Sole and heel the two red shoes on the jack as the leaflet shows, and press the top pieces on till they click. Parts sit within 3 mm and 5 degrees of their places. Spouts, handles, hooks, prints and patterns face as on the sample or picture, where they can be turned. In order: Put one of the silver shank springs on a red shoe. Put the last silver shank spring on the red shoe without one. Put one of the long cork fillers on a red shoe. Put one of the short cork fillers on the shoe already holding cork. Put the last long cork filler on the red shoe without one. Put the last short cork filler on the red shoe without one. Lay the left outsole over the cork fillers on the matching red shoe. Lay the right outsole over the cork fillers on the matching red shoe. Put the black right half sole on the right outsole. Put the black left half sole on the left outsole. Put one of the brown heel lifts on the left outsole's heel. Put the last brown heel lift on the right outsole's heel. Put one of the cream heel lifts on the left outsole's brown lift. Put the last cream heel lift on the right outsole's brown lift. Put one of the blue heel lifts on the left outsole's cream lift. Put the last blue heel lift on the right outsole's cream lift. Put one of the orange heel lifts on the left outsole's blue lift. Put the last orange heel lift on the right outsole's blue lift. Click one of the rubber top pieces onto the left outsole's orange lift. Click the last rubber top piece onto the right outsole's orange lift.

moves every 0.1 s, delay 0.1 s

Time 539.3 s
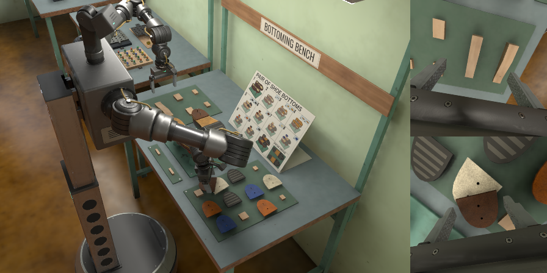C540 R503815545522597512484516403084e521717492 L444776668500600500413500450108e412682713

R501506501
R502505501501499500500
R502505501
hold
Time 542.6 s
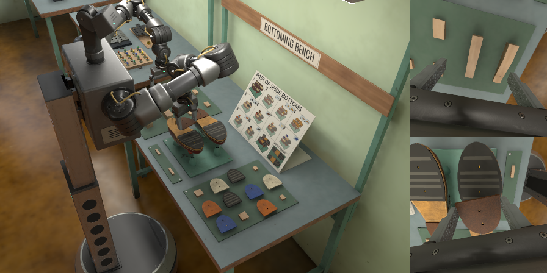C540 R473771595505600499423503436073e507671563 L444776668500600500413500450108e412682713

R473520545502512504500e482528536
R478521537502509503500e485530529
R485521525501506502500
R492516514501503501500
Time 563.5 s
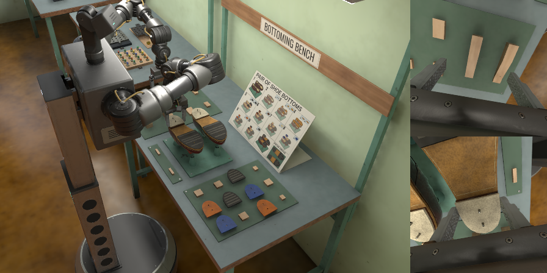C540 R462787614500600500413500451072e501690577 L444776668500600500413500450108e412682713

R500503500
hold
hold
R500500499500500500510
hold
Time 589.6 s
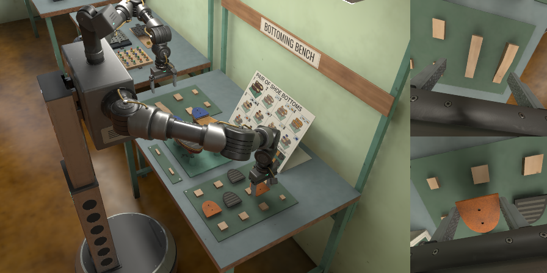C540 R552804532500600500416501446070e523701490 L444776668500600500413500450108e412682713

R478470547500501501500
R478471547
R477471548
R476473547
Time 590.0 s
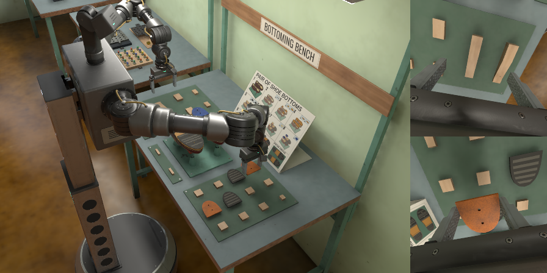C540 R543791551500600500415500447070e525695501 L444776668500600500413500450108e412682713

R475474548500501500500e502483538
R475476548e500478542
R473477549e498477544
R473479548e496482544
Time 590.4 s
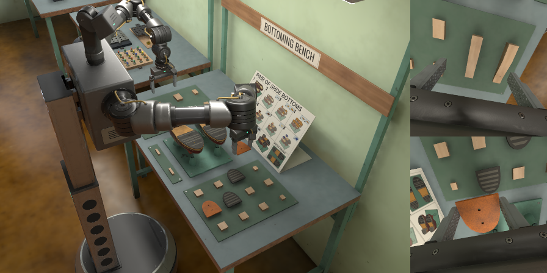C540 R533781570500600500415500448070e525687517 L444776668500600500413500450108e412682713

R471482548e494486544
R471484549500501501500e490483548
R469488550e487484550
R467493549500501500500
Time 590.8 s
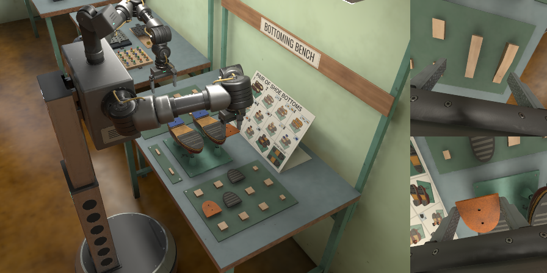C540 R522774590500600500414500449070e521680536 L444776668500600500413500450108e412682713

R466498548
R465503547
R464506546501501500500
R464508546
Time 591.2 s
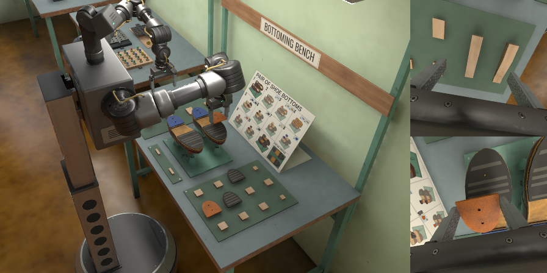C540 R508774609500600500414500449070e514682555 L444776668500600500413500450108e412682713

R465510545e475508545
R468512541
R475513533
R483515522
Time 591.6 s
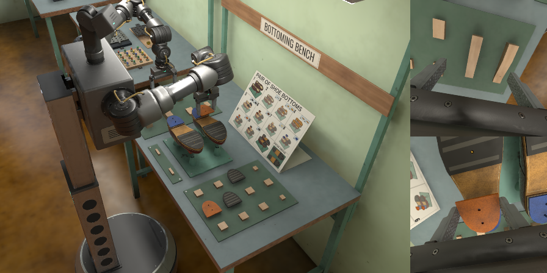C540 R494778626500600500413500450070e504686572 L444776669500600500413500450108e412682713

R491513512
hold
hold
R500499500
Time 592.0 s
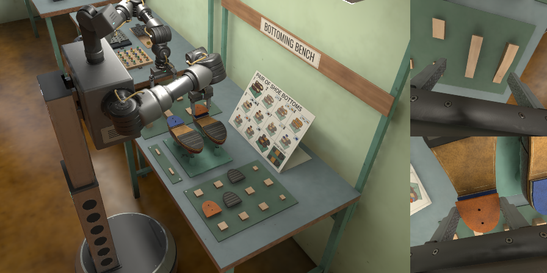C540 R491782631500600500413500450070e502689576 L444776668500600500413500450108e412682713

hold
hold
R500501500
R500502499
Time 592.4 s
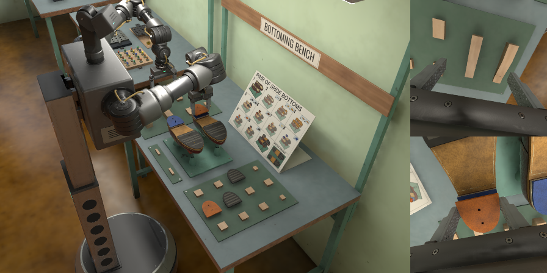C540 R491782631500600500413500450070e502689576 L444776668500600500413500450108e412682713

R500504499
R500504500
R500504500
R500504500
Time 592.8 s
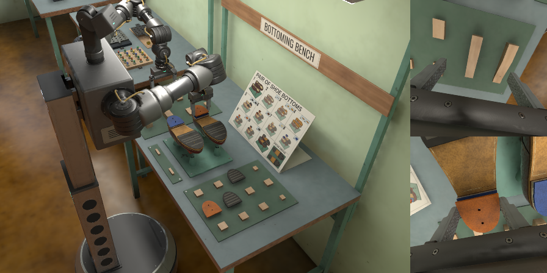C540 R491784631500600501413500450070e502690576 L444776668500600500413500450108e412682713

R500505500
R500505500
hold
hold
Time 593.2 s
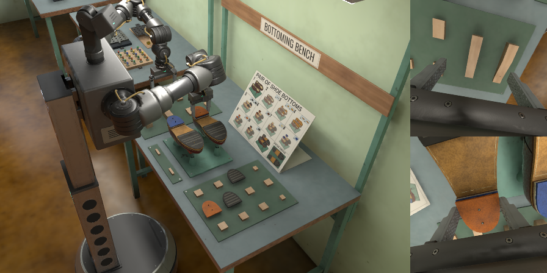C540 R491786631500600500413500450070e502692576 L444776668500600500413500450108e412682713

hold
R500500500500500500511
hold
hold
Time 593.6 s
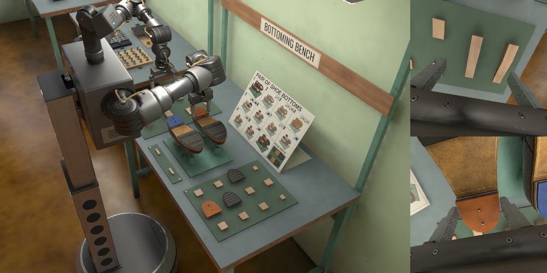C540 R491786631500600501413500450081e502692576 L444776668500600500413500450108e412682713

hold
R499498499
R499487499
R500475496
R502472480
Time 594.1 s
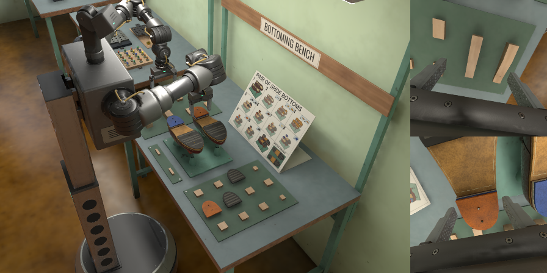C540 R491781631500600501413500450081e502689575 L444776668500600500413500450108e412682713

R504477461e521473467
R506485446e525473457
R507492440e525479453
R506497439
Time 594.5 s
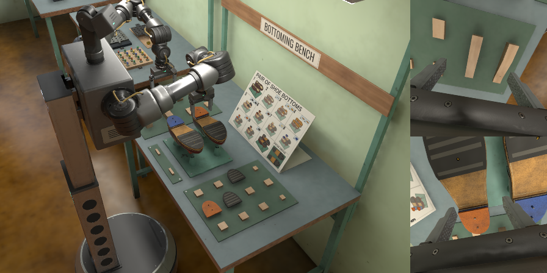C540 R493774612500600501413501450081e511679560 L444776668500600500413500450108e412682713

R506499440499501501500
R506501440
R506503440
R506507440
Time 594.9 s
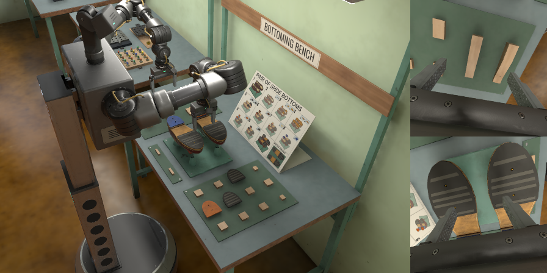C540 R495774588500600501413500451081e520678539 L444776669500600500413500450108e412682713

R506510440e512503448
R506513442
R506515443
R505519444
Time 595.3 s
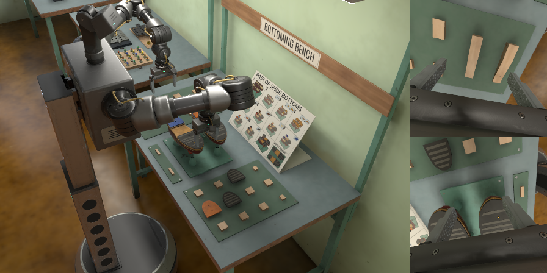C540 R498779565500600500413500451081e524682518 L444776668500600500413500450108e412682713

R505521444
R505524445
R505526446
R505528447
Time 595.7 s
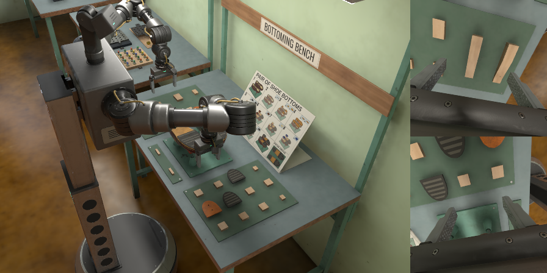C540 R500789543500600500413500451081e523691494 L444776668500600500413500450108e412682713

R505529448
R505530449
R505531451
R505531455
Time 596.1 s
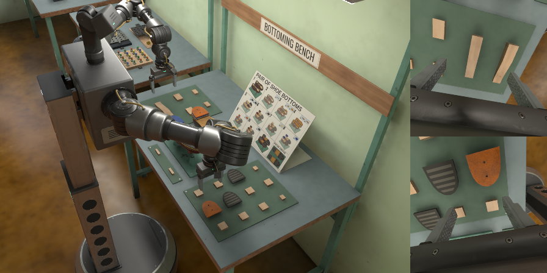C540 R502801522499600500413500451081e516700471 L444776668500600500413500450108e412682713

R504530460
R503526471
R502521482
R501512493
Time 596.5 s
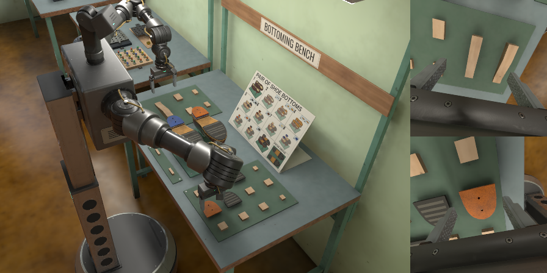C540 R504812509499600500413500451081e509706460 L444775668500600500413500450108e412682713

hold
hold
R500500500
hold
hold
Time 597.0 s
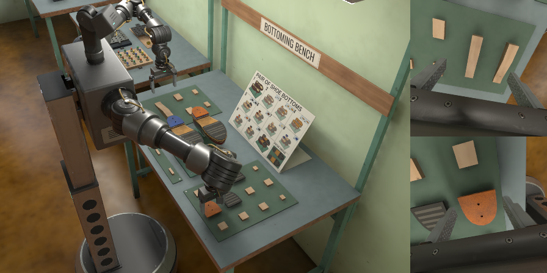C540 R504813509500600500413500451081e508707459 L444776668500600500413500450108e412682713

R500506501e498509499
R500513501e498514500
R500515501e499513501
R501511501
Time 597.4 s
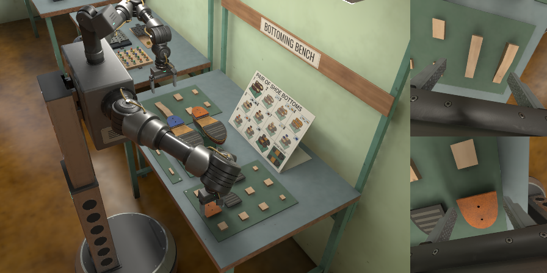C540 R504817509499600500413500451081e508711459 L444776668500600500413500450108e412682713

R500506500
hold
hold
R500500500
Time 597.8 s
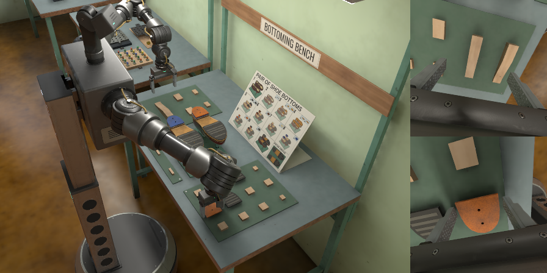C540 R504819509500600500413500451081e508712460 L444776668500600500413500450108e412682713

hold
R500500500500500500487
hold
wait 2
R500495504
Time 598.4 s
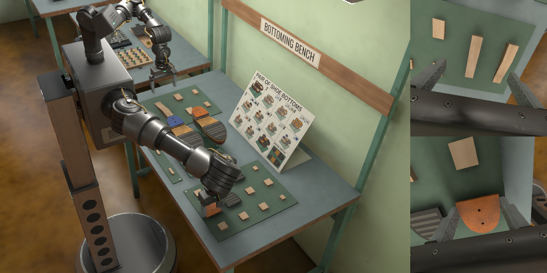C540 R504819509500600500413500451070e508712460 L444776668500600500413500450108e412682713

R499485510500500500497
R497473519
R496463526
R495457532
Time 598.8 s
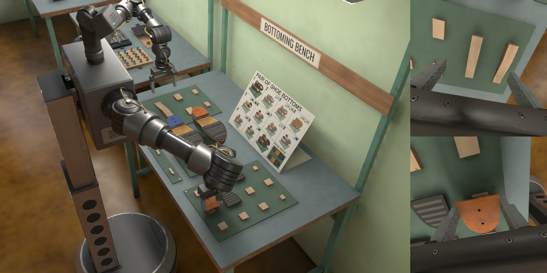C540 R503809516500600500413500451070e511708464 L444776668500600500413500450108e412682713

R494456535e521475533
R492458537
R491461539
R489463541
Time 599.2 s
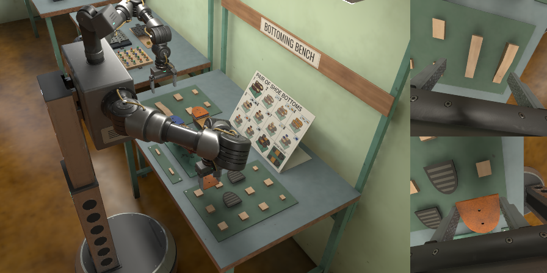C540 R500792531500600500413500451070e519698479 L444776668500600500413500450108e412682713

R487465542e516464554
R485468545e512461561
R484472547e507466563
R482477548e503476560
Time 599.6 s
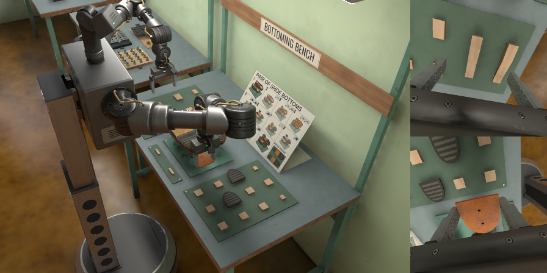C540 R494779548500600500413500451070e524685502 L444776668500600500413500450108e412682713

R480481549e499481561
R478487550e495486563
R476493550e492491563
R475497551
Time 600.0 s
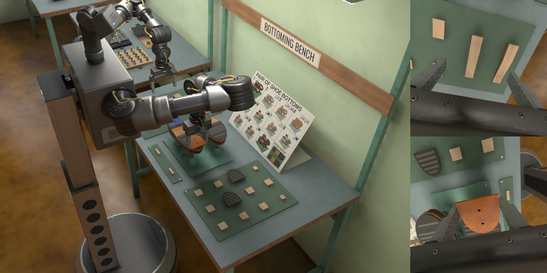C540 R486773568500600500413500451070e522678528 L444776668500600500413500450108e412682713

R474501551
R474503551
R474505550
R474506549
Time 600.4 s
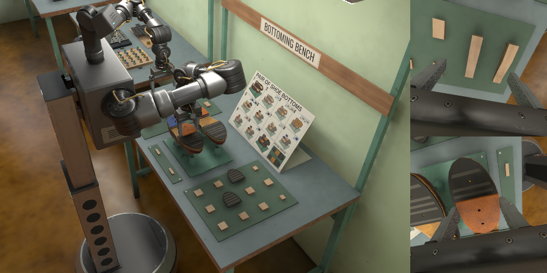C540 R475774589500600499413499451070e516680551 L444776668500600500413500450108e412682713

R474508550e474506550
R475509548
R478511542
R482512534
